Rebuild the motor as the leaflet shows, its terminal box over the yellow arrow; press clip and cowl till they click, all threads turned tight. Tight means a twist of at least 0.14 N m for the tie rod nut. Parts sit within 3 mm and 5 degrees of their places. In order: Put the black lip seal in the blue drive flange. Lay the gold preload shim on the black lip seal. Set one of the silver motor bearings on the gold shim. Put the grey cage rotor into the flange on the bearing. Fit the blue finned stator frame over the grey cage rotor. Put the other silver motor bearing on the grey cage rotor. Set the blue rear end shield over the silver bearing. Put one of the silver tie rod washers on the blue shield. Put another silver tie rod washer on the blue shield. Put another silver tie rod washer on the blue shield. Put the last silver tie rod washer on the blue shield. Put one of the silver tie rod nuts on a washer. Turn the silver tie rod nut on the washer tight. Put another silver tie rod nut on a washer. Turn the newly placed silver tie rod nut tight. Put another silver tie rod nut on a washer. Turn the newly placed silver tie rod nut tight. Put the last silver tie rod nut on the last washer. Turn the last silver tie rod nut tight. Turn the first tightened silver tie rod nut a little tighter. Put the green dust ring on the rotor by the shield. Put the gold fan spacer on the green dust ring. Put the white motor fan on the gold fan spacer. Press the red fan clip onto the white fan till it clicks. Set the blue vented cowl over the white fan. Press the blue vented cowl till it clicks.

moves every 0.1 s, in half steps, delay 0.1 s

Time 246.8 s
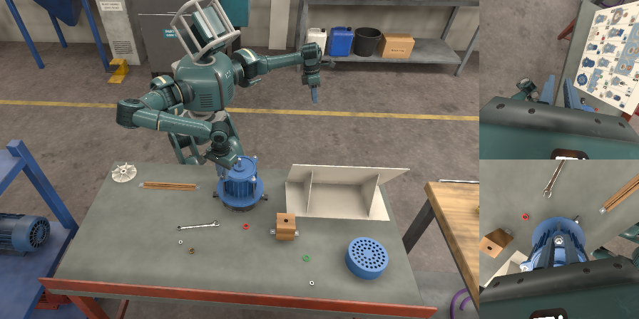C544 R480721454500600500413500550019e406651460 L579690536521596482495483402019e583674609

R501500498500394500500
R501500498500396500500
R500500500500396500500
R500500500500394500500e499508498
R500500500500394500500
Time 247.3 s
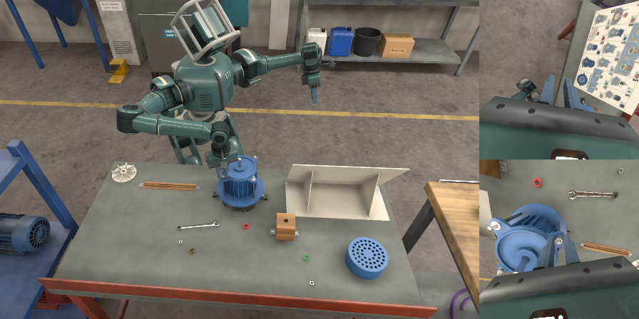C544 R480721454500600500412500453019e405655458 L579690536521596482495483402019e583674609

R500500500500396500500
R500500500500396500500
R500500500500394500500e499508498
R500500500500394500500
R500500500500394500500
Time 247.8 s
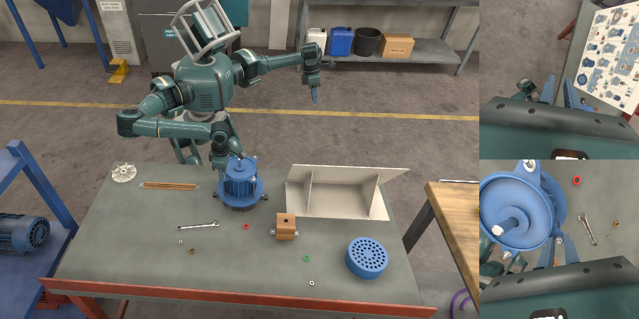C544 R480721454500600500492499400019e405658457 L579690536521596482495483402019e583674609

R500502500500394500500
R500500500500396500500e501506498
R500500500499394502500
R500500500499394502500
R500500500502394501500
